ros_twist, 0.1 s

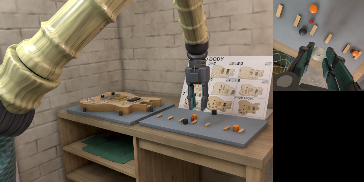R 683 -512 995, 0 0 -100, 2 -100 0, 32. Camera -277 -815 1257, 84 51 -20, 50 -86 -6

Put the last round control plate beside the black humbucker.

twist: {linear: {x: 0.067, y: 0.224, z: -0.001}, angular: {x: 0.00, y: 0.00, z: 0.00}}
gripper: {position: 0.000}
